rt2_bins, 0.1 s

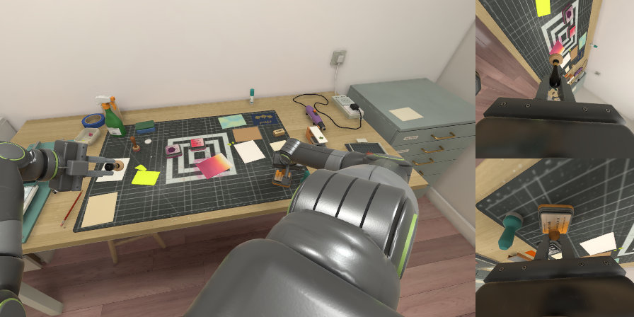R 312 -724 69, 19 -41 -89, 91 42 0, 21. L 627 -232 319, -3 -75 -66, 27 -65 71, 21. Camera 102 -73 764, 41 -59 -69, -83 -57 0

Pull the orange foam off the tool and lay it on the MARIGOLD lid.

0 128 128 124 128 128 128 218 128 128 128 128 128 128 254
